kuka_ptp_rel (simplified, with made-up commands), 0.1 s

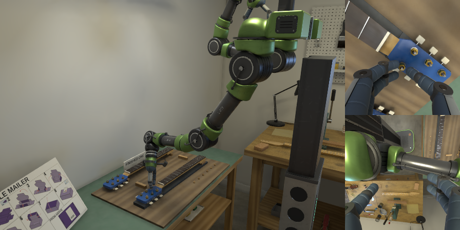R joints 14 93 114 9 104 -9, 221 -275 1747, -17 4 -98, 99 0 -17, 90, tips 0 -54 146, 12 53 147, -12 53 147. L joints -11 26 54 -31 -106 -51, 572 180 941, 1 0 -100, -49 87 0, 12, tips 0 15 145, 12 -14 146, -12 -13 146. Torso joints 836. Base. Camera -215 1189 1672, 53 -81 -27, -84 -55 1

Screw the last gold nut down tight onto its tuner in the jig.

R: PTP_REL {A1 0.02, A2 0.04, A3 0.03, A4 0.01, A5 -0.05, A6 -0.02}
R: GRIP(90.1)
L: PTP_REL {A1 1.22, A2 1.39, A3 -2.48, A4 6.36, A5 -1.81, A6 10.51}
L: GRIP(12.3)
